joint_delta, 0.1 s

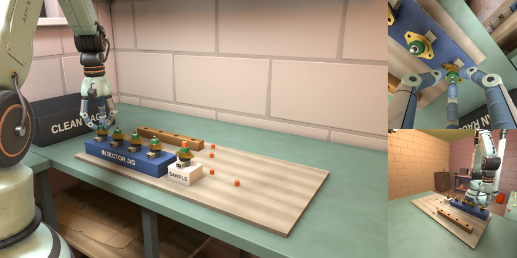R joints -49 20 110 -9 45 -66, 285 341 103, 0 0 -100, -52 85 0, 23, tips 0 -19 147, 17 10 147, -17 10 147. Torso joints 268. Base. Camera -40 -561 398, 57 76 -33, 79 -61 -2

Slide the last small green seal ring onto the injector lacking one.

R500500500500500500505t500497500i503501500m499500500 B500500500
